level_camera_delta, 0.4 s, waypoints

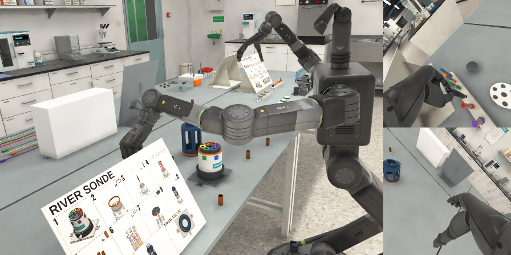R 299 241 1658, 0 100 0, -96 0 28, 96, tips 15 -12 123, 21 106 124, 4 106 125, -13 107 122, -28 104 102. L -214 472 956, 0 100 -1, 66 1 75, 3, tips 15 -33 124, 16 -57 126, 7 -45 64, -10 -42 57, -22 -41 52. Base. Camera 626, -1 34 94, 100 3 0

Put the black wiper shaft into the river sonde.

R500500500500500500500 L500439500500505499497t501493498i501507498m500500500r500499500l500500500 B500500500
